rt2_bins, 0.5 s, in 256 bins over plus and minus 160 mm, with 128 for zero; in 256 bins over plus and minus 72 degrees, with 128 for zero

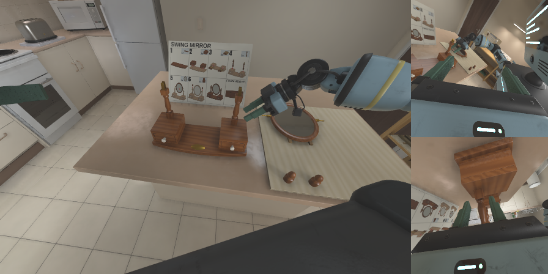R 542 -275 133, 28 65 -71, -92 40 0, 42. L 347 152 375, 14 -99 -7, -92 -16 37, 110. Base. Camera 174 -20 451, 67 -17 -72, -25 -97 0

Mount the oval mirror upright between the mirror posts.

0 128 128 128 128 128 128 158 128 128 128 128 128 128 0 128 119 128
